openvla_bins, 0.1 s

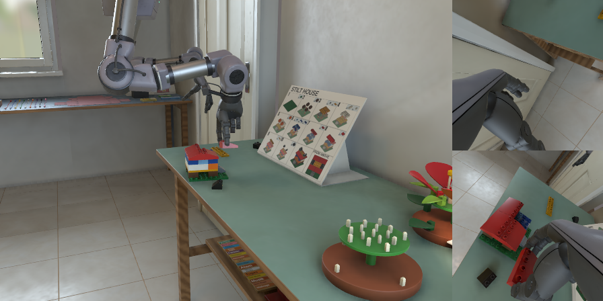R -3 -27 1226, 5 100 1, -16 -1 99, 57, tips 15 10 124, 24 82 125, 5 83 125, -12 43 55, -28 40 51. L -142 -214 1849, -49 76 42, -87 -43 -25, 96, tips 15 12 123, 26 -105 124, 5 -106 125, -16 -106 122, -39 -101 104. Base. Camera 428, 0 -97 -26

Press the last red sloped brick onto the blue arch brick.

128 128 128 128 128 128 112 128 128 128 128 128 128 128 128 128 128 128 128 128 128 128 128 128 128 128 128 128 255 128 128 128 128 128 128 128 128 128 128 128 128 128 128 128 128 128 128
